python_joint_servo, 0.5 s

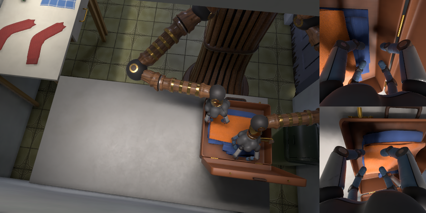R joints 51 71 -99 133 70 -85 38, 486 -84 128, 3 20 -98, 71 69 17, 68, tips 0 -44 179, 44 0 179, 0 44 179, -44 0 179. L joints 36 79 -106 112 52 -76 -51, 678 75 76, 36 -1 -93, 66 71 25, 69, tips 0 43 179, 44 0 179, 0 -45 179, -42 -2 178. Torso joints 345. Base. Camera 952 -327 1477, -33 -6 -94, -13 99 -2
right.servo_j([0.891, 1.245, -1.723, 2.321, 1.220, -1.477, 0.655])
right.gripper.move(0.068)
right.move_thumb(0.000, -0.044, 0.179)
right.move_index(0.044, 0.000, 0.179)
right.move_middle(0.000, 0.044, 0.179)
right.move_ring(-0.044, 0.000, 0.179)
left.servo_j([0.635, 1.382, -1.852, 1.961, 0.909, -1.319, -0.893])
left.gripper.move(0.069)
left.move_thumb(0.000, 0.043, 0.179)
left.move_index(0.044, 0.000, 0.179)
left.move_middle(0.000, -0.045, 0.179)
left.move_ring(-0.042, -0.002, 0.178)
torso.move(0.345)
base.move(0.000, 0.000, 0.000)

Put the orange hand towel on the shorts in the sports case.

right.servo_j([0.870, 1.249, -1.723, 2.289, 1.261, -1.474, 0.643])
left.servo_j([0.716, 1.402, -1.803, 2.030, 1.093, -1.340, -0.961])
left.gripper.move(0.068)
left.move_index(0.045, 0.000, 0.179)
left.move_middle(0.000, -0.044, 0.179)
left.move_ring(-0.045, 0.000, 0.179)
